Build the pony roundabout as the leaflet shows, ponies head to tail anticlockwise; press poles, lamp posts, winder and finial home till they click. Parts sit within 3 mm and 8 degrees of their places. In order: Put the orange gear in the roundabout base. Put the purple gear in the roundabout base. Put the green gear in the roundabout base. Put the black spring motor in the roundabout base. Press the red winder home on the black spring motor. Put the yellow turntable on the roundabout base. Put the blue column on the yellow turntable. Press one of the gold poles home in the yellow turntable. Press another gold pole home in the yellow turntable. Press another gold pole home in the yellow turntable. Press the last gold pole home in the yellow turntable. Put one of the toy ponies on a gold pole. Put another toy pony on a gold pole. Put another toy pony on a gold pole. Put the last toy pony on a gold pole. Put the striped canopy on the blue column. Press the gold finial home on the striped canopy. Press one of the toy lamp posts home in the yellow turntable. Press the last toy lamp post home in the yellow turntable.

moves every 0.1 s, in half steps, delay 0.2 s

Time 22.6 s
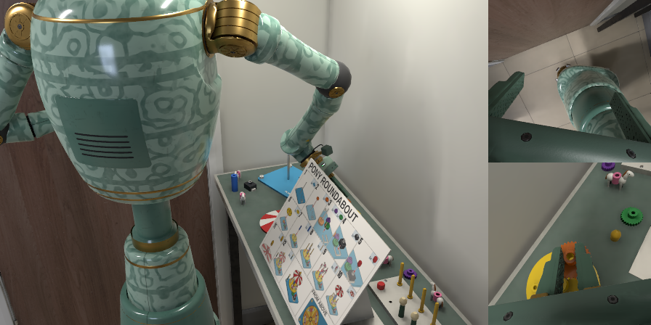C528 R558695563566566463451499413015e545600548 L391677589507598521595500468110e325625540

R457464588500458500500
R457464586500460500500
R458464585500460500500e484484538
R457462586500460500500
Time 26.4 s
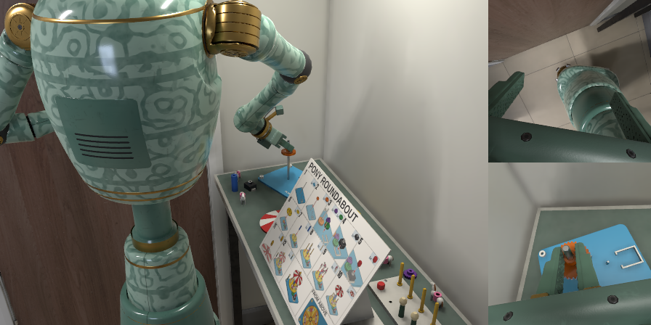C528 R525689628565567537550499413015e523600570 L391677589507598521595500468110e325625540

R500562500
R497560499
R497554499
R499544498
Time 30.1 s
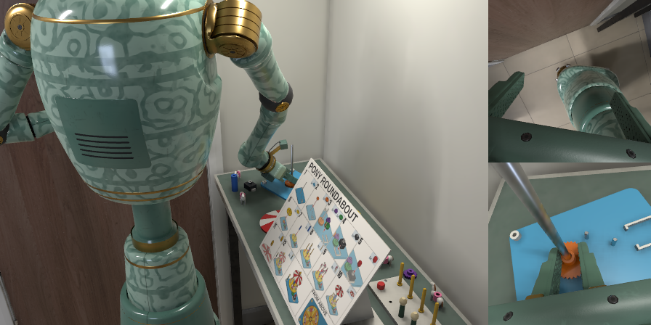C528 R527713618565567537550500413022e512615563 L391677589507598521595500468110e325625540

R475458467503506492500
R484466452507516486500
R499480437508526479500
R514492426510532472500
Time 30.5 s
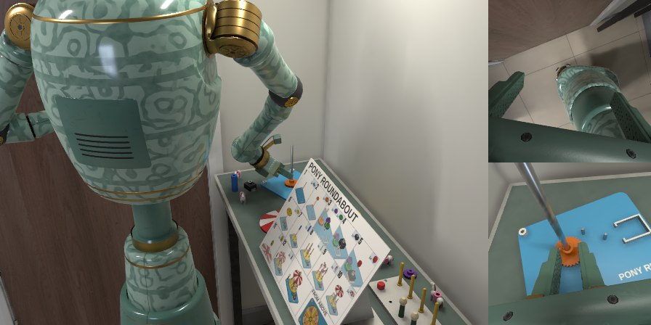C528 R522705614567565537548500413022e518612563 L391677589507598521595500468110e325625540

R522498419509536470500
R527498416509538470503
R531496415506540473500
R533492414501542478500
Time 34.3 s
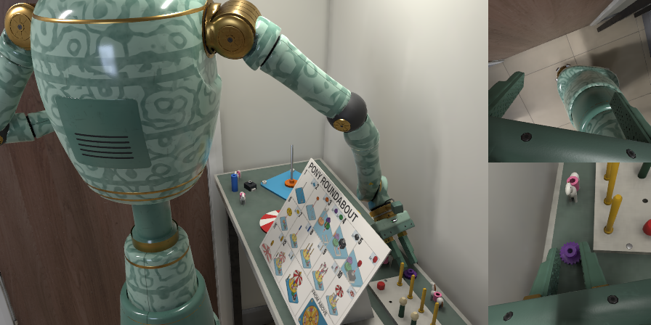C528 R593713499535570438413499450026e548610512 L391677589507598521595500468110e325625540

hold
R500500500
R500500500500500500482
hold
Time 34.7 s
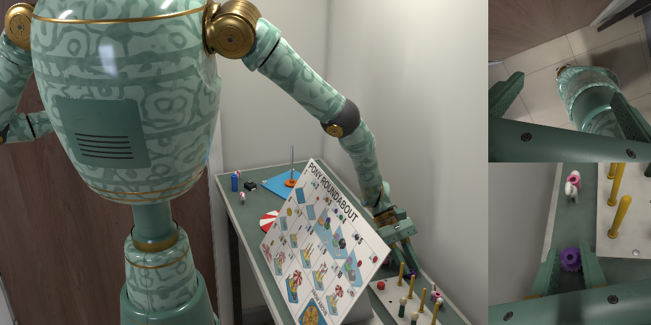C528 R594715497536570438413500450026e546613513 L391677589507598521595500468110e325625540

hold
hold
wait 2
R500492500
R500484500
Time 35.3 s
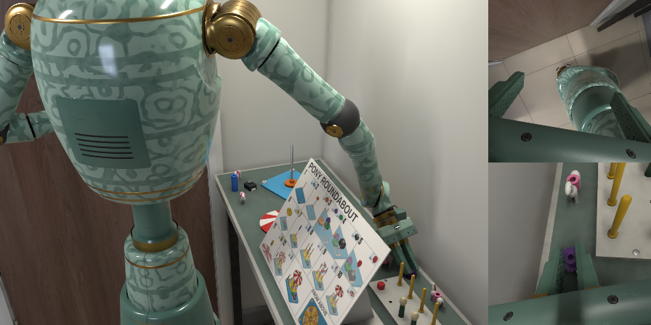C528 R594715497536570438413500450015e545613513 L391677589507598521595500468110e325625540

R500470500
R495458504497500499500
R488458518495500498500
R481464532494500496500e517474510
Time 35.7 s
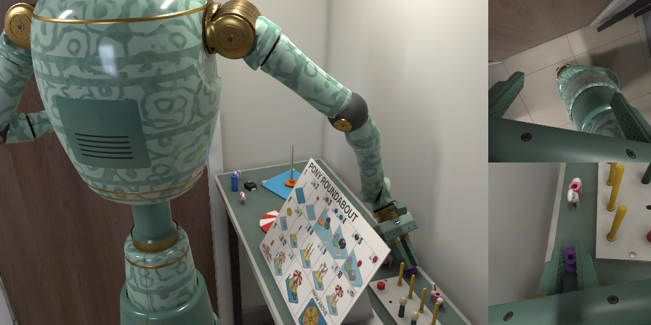C528 R594711497536570438414500450015e549609510 L391677589507598521595500468110e325625540

R471468549491498495500
R461470567489498494500
R452472581486496493500
R451472593488494492500
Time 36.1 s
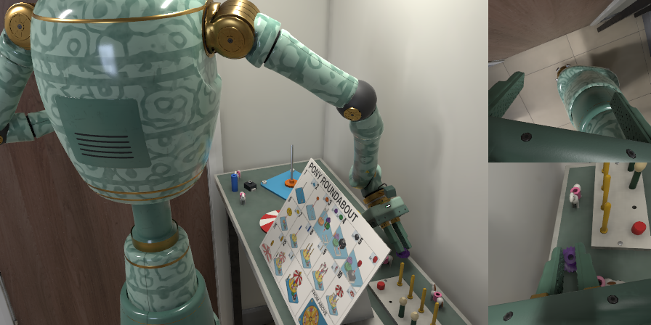C528 R589703506539565435414500449015e554602511 L391677589507598521595500468110e325625540

R450478602491490495500
R452484606495484498500
R455490609500476500500
R459496607503470503500
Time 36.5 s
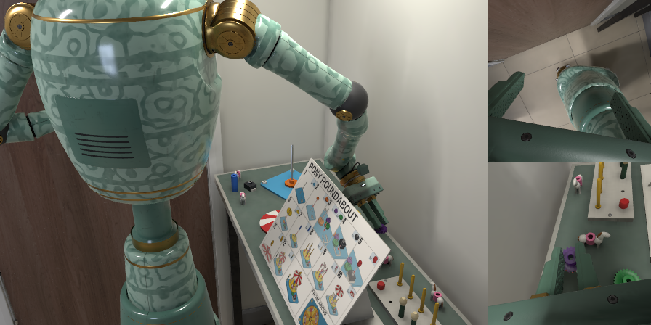C528 R579697527546559433418500443015e551605520 L391677589507598521595500468110e325625540

R460500600503464503500
R461502591503460503500
R462504584503456503500
R463504577501454502500
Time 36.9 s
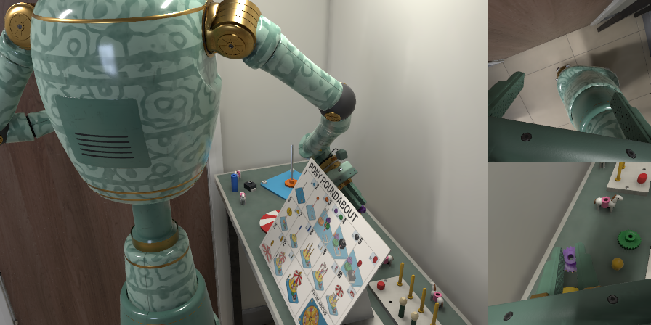C528 R570696549559561447434500425015e546609529 L391677589507598521595500468110e325625540

R463502570499452498500
R463502566499452498500
R464502563500452500500e491502519
R465504561502450499500e493500518
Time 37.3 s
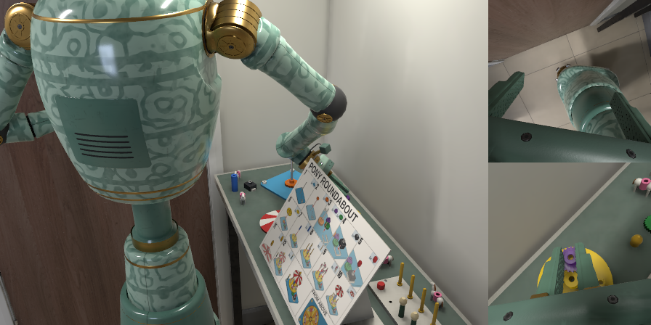C528 R561697566574561471464499407015e542612534 L391677589507598521595500468110e325625540

R467504560502450499500
R467504560500452500500
R470502561500452500500
R470502561499450503500
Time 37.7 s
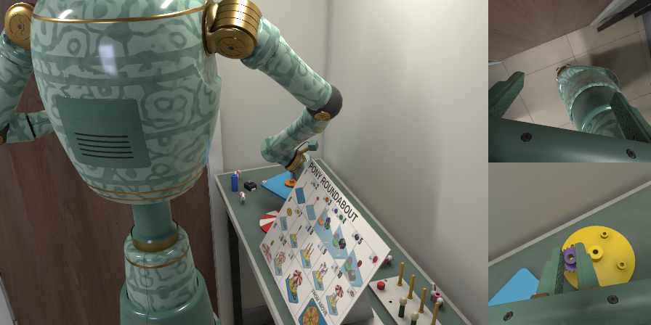C528 R554698580580561500501500400015e540613538 L391677589507598521595500468110e325625540

R469504559500450504500
R471504560500452504500
R473506559498452505500
R473506558497450508500
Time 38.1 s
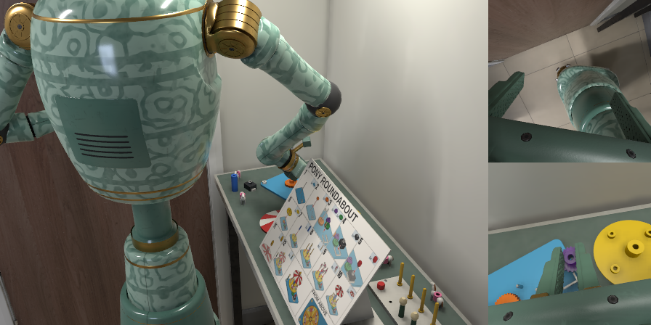C528 R547699594573562529537500407015e540611541 L391677589507598521595500468110e325625540

R473508558497450508500e509476522
R473508558496452506500
R475512554493454505500
R478516549493458505500
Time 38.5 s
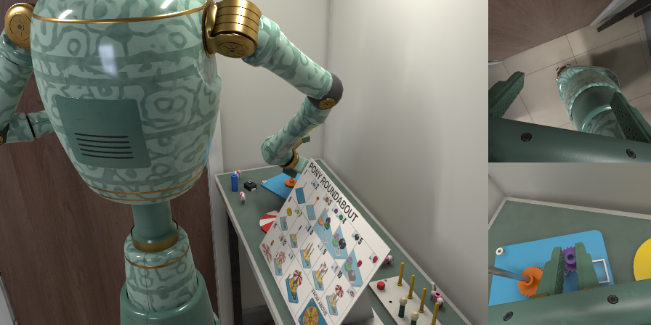C528 R541701607555566552569500428015e541607545 L391677589507598521595500468110e325625540

R485522535495470504500
R491528519497482503500
R497522508
R498514501
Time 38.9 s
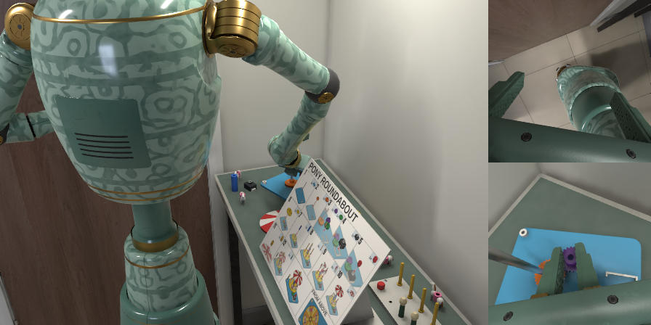C528 R537705616537569562586500449015e540605550 L391677589507598521595500468110e325625540

R499506498
hold
hold
R500502500
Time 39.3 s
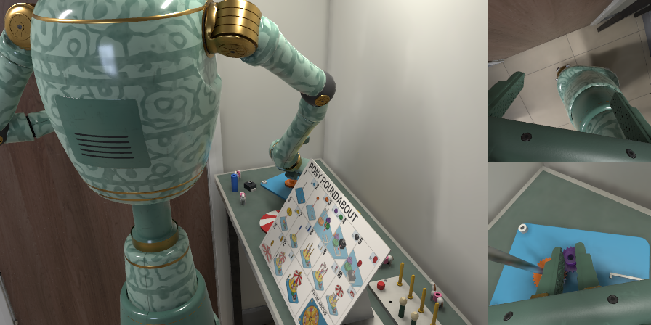C528 R536708617535570562587500450015e537607551 L391677589507598521595500468110e325625540

R500504500
R499508498
R499510498
R500508500
R500508500
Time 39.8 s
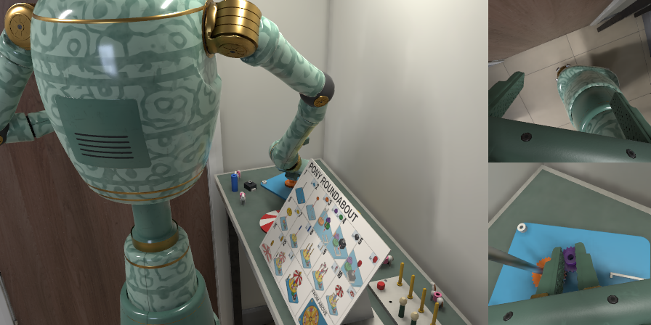C528 R536709617536570562587500450015e536608551 L391677589507598521595500468110e325625540

R500510500
R500510500
R499510498
R499508498
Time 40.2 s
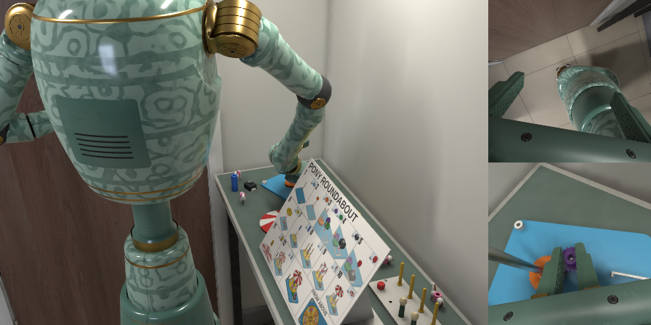C528 R536711617536570562587500450015e535610551 L391677589507598521595500468110e325625540

R500506500500500500510
R500502500500500500507
hold
hold
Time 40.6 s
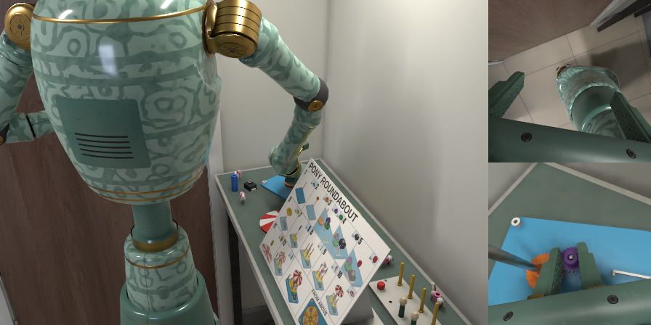C528 R536713617536570562587500450025e533611551 L391677589507598521595500468110e325625540

hold
R500500500
hold
hold
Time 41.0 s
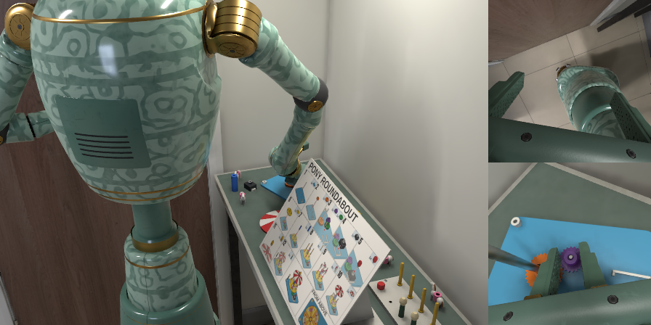C528 R536713616536570562587500450022e533611551 L391677589507598521595500468110e325625540

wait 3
R498494496
R496486491
R489470481
R487458471498502501500
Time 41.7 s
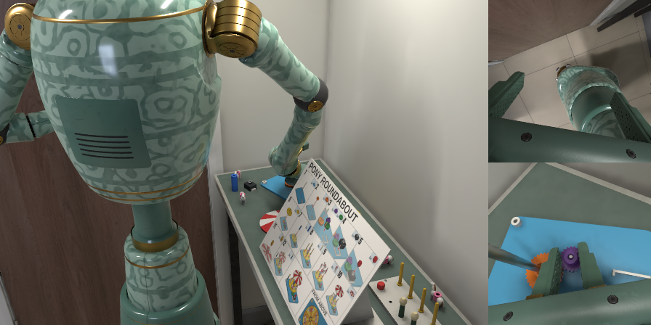C528 R536713616536570562587500450022e533611551 L391677589507598521595500468110e325625540

R496458465497512503500e538468488
R509468461493524505500
R524482459489536509500
R535492459487544510500
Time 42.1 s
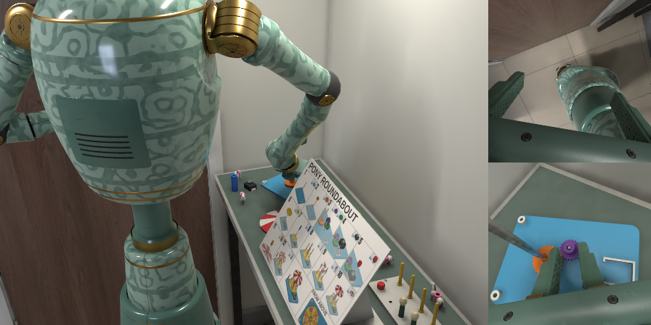C528 R534705610537571560585501447022e541606548 L391677589507598521595500468110e325625540

R537498460488548512500
R536500458490548511503
R536498458491548510500
R536498456494550511500
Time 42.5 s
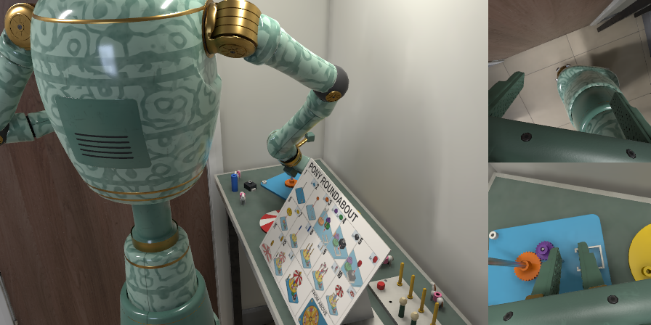C528 R541703602547579540564501424022e545603545 L391677589507598521595500468110e325625540

R534500453496550511500
R532500449496550506500
R529498446499550503500
R526498443500550500504e507496491
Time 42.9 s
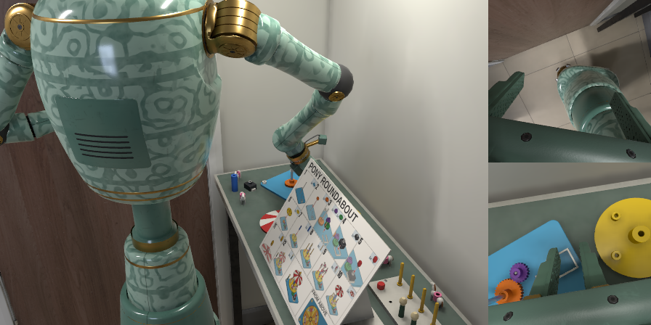C528 R548703592551584518532501405025e547601542 L391677589507598521595500468110e325625540

R522500440499550498500
R520500439498550496505
R517500438498550496500
R516500436498550496507
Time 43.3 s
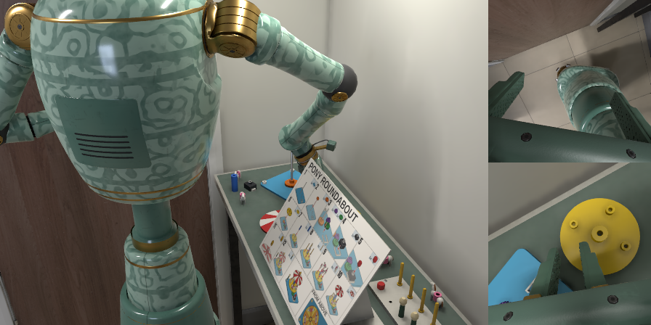C528 R554703579553585497494500400025e549601540 L391677589507598521595500468110e325625540

R514500435498550494500
R510500437498548494500
R506502439496548495500
R506502439496550495503
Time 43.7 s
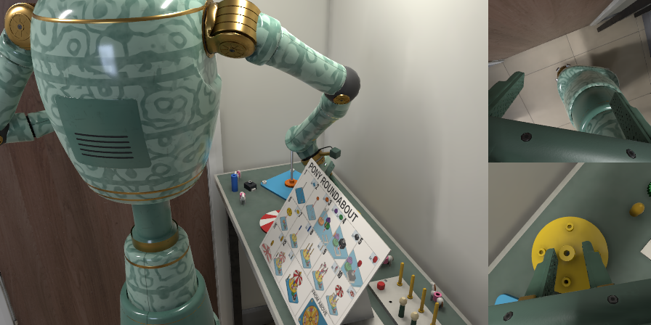C528 R558703565550583476456500410032e550601536 L391677589507598521595500468110e325625540

R504502439495550493500
R504504439493550494500
R503506440492550497500
R501506443492548497500
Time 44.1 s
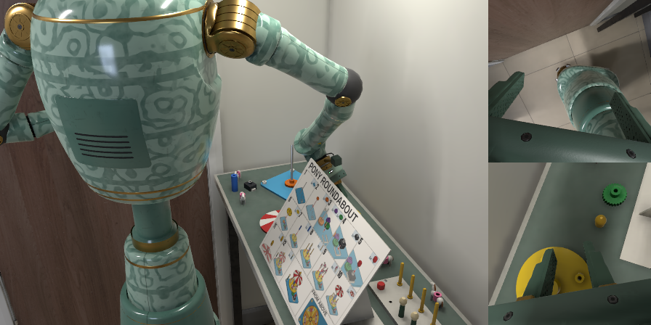C528 R559703552541580456426500433035e551602533 L391677589507598521595500468110e325625540

R500506445491548495500
R500508445489548496500
R499508448488548498500
R498506451488544498500
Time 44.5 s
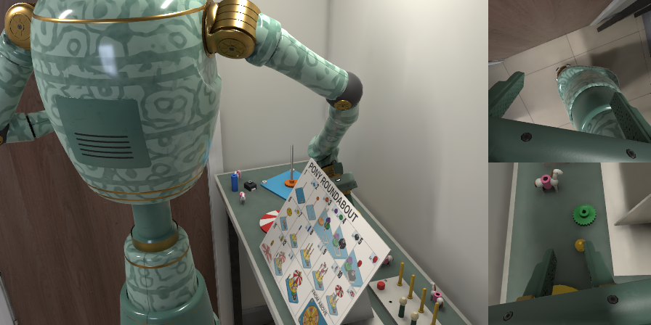C528 R559705539523575439406500465035e550603531 L391677589507598521595500468110e325625540

R498504466493532499500
R500502480496518500500
R499502492498508501500
R499500498
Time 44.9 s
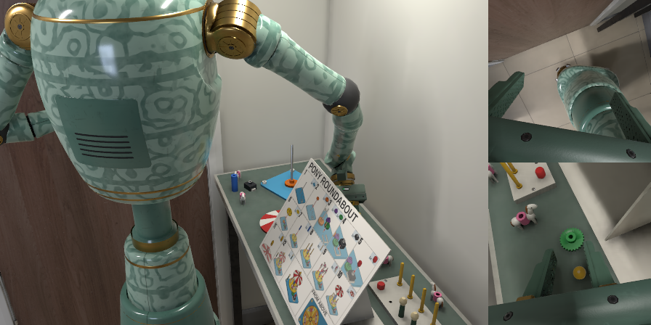C528 R559706529503570429400500496035e548606530 L391677589507598521595500468110e325625540

hold
hold
R499506494
R500512485499500498494
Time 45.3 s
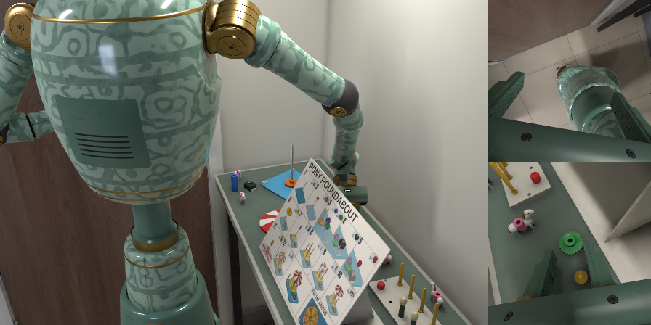C528 R559707528500569428400500500035e548607530 L391677589507598521595500468110e325625540

R500522476
R502530469500500500496
R502530469
R500524474
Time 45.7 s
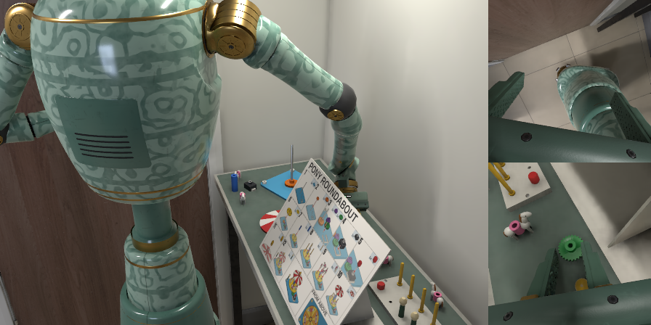C528 R559711523500569428400500500025e545610529 L391677589507598521595500468110e325625540

R501516482
R501508491
hold
hold
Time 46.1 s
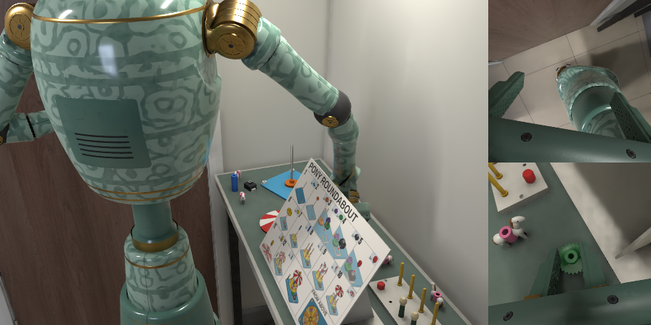C528 R559715519500569428400500500025e543613528 L391677589507598521595500468110e325625540

R500500500
R500500500500500500482
hold
hold
hold
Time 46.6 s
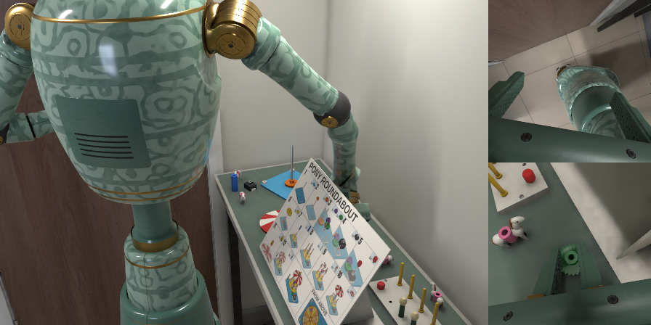C528 R559715519500569428400500500016e543613528 L391677589507598521595500468110e325625540

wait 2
R500492500e512488502
R500482500
R503462507500494500500
R508448514500486500500
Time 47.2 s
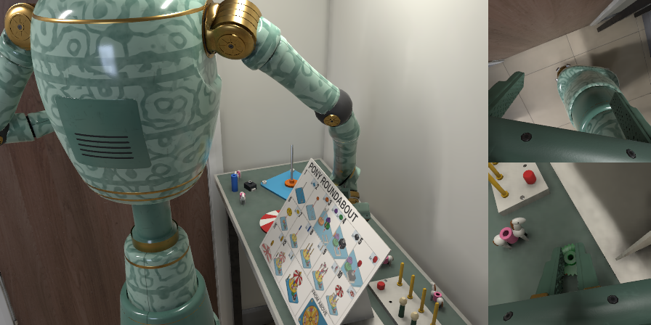C528 R559714519500569428400500500015e544612528 L391677589507598521595500468110e325625540

R515452530500472500500
R521462548498458501500
R523470558497452499500
R523476560499450498500
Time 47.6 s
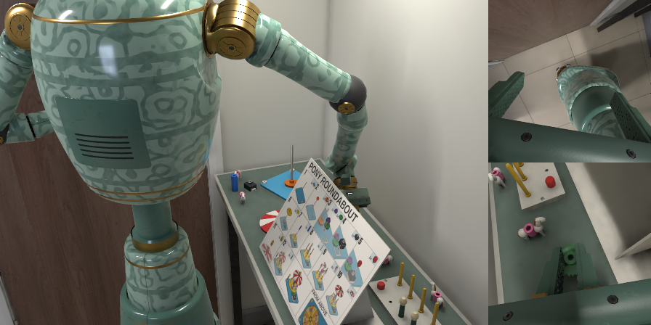C528 R562705524512570429401500483015e551604526 L391677589507598521595500468110e325625540

R522480560500448500500
R520482561500448500500
R517484565500450500500
R512488569503450501500
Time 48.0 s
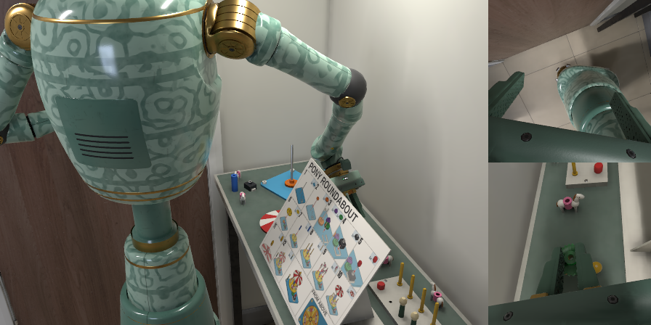C528 R567699537538569439415500447015e552601530 L391677589507598521595500468110e325625540

R509490570503450501500
R507492571501450502500e495494519
R502496571501450502500e495496519
R499498574503450501500e496498515
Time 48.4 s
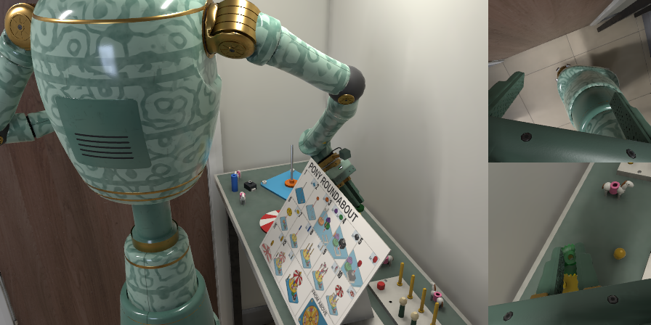C528 R570697552557570458441500419015e552600533 L391677589507598521595500468110e325625540

R493498575502450504500
R487498575502450504500
R485500576502450504500
R480500576502450504500
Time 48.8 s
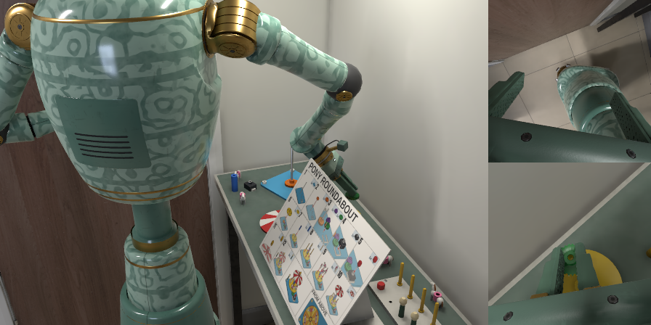C528 R569696569567572483476500403015e551600537 L391677589507598521595500468110e325625540

R473502573502450504500
R467502571500450504500
R464502563499450503500
R458504559501450502500
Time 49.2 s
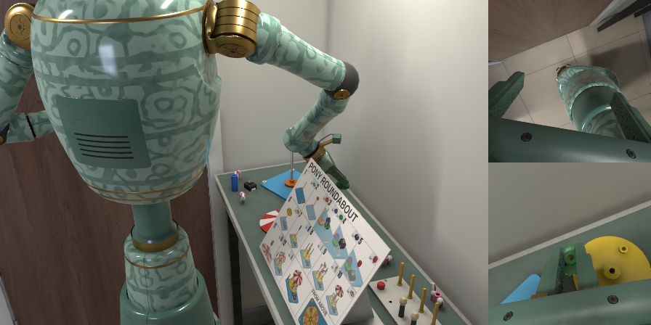C528 R564697585567574510514500401015e550600540 L391677589507598521595500468110e325625540

R452506551503450501500e494498516
R448508546502450499500
R445510539503450497500
R443512533505450496500
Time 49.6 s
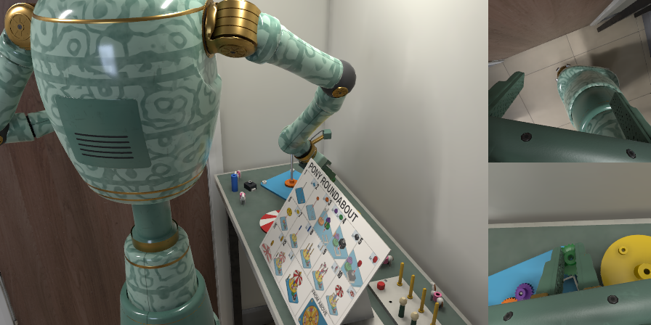C528 R554698598558574534550501414015e548599543 L391677589507598521595500468110e325625540

R443516529505450496500
R443520525505454496500
R455528517504464498500
R473534507504478498500
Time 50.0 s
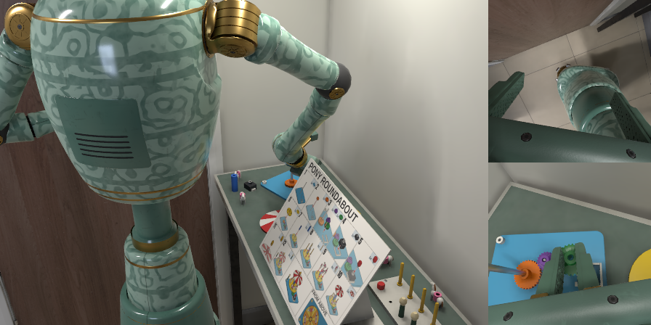C528 R542701606543571556579500439015e546601545 L391677589507598521595500468110e325625540

R486528504502490499500
R496516500
R502506499
hold
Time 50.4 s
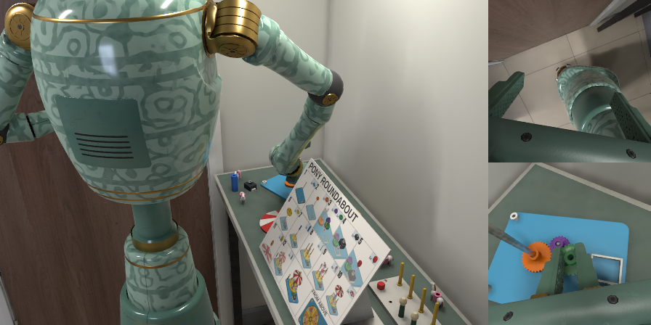C528 R536708608535570563587500451015e541606547 L391677589507598521595500468110e325625540

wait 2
R500500500
R500504500
R500506500
R500508500
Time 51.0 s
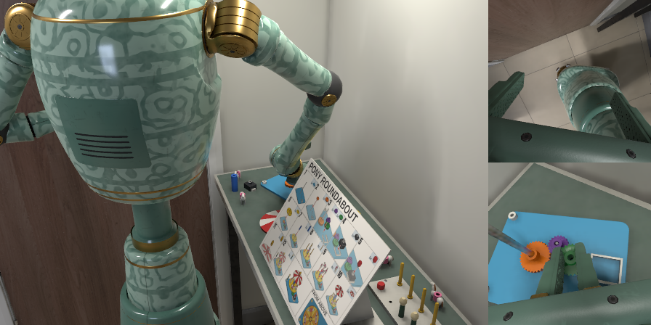C528 R536708607535570563587500450015e541606547 L391677589507598521595500468110e325625540

R500510500
R500510500
R500508500
R500508500
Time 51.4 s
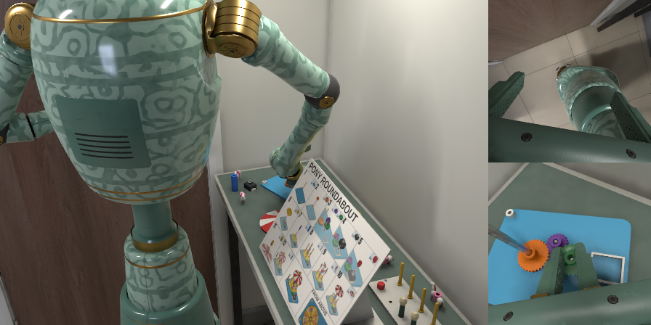C528 R536710608535570562587501450015e539608547 L391677589507598521595500468110e325625540

R500510500
R500510500
R499506498500500500510
R499502498500500500507
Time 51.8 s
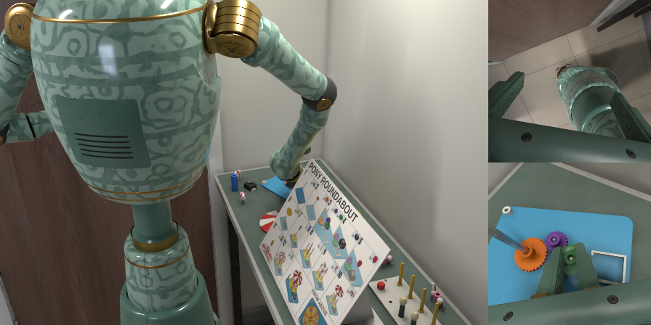C528 R536713608535570563587501450015e538609547 L391677589507598521595500468110e325625540

hold
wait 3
R498494496
R496486491
R489470481e526478495
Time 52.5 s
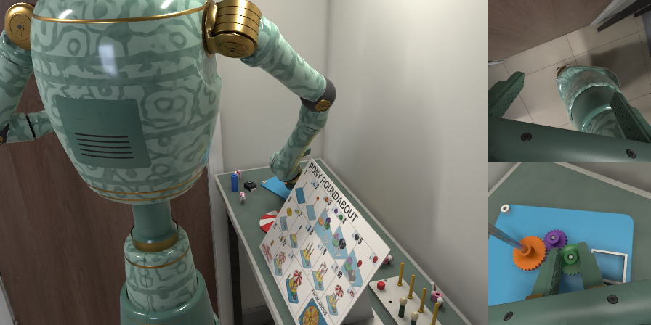C528 R536713608535570562587501450022e537610547 L391677589507598521595500468110e325625540

R481456471498500501500
R468454477493506505500
R453464487486512508506
R442486507478516514500
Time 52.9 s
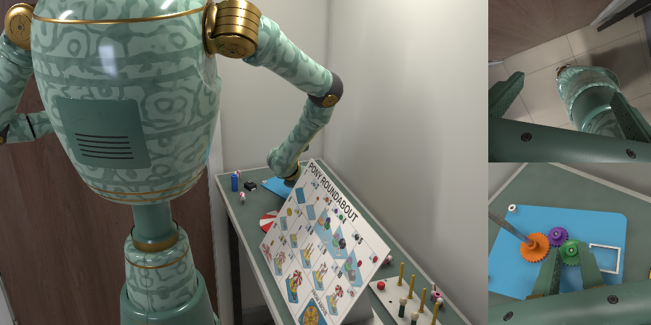C528 R534707603535570562587501450022e542606545 L391677589507598521595500468110e325625540

R432504525473520518512
R422508531470522522500
R417504529469522524511e453494562
R413502526471524528500
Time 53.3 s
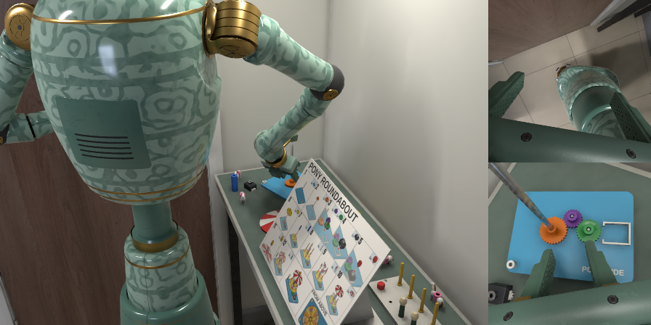C528 R522703604534582547580501440039e541603551 L391677589507598521595500468110e325625540

R413500526471524530505
R413498526471524530500
R417498525473522529500
R438498518481516521500
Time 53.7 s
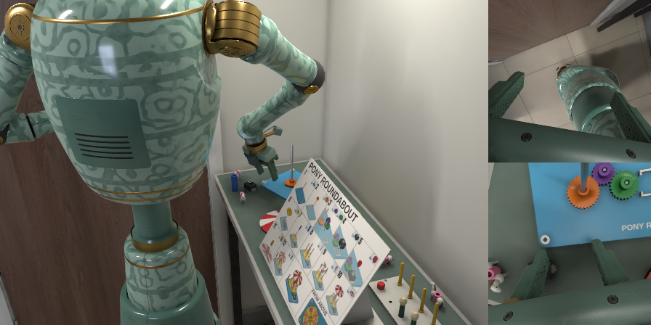C528 R503704611522595522569501427055e531603563 L391677589507598521595500468110e325625540

R463498510490510513500
R484498503496506506500
R496498500499502503500
hold
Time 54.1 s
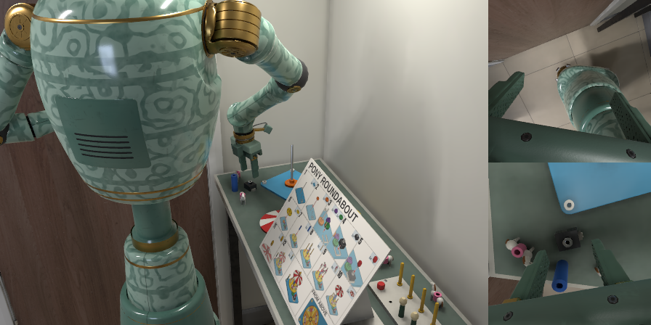C528 R490704615508599506559500419055e521604568 L391677589507598521595500468110e325625540

hold
R502508499500500500497
R503518501500500500493
R503532503
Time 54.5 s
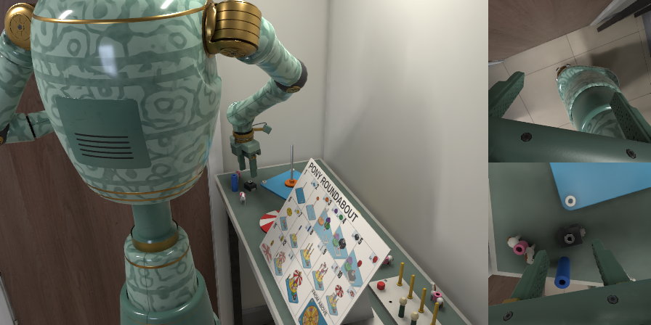C528 R489704616507600505558500419055e521604568 L391677589507598521595500468110e325625540

R503544503500502500496
R504544500
R502536499
R501522502
